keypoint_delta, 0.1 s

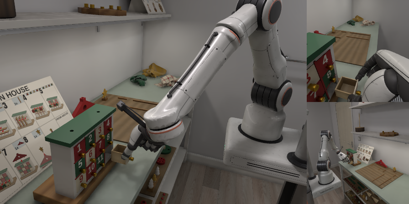R -49 468 690, -47 86 19, 34 -2 94, 26, tips 21 34 176, 22 98 178, 9 64 89, -15 60 80, -31 59 73. Base. Camera 1427, 3 38 92, 100 -7 0

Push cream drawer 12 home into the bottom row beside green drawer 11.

R490500496505499513494500485t501514497i501487497m500500500r500500499l501500500 B500500500
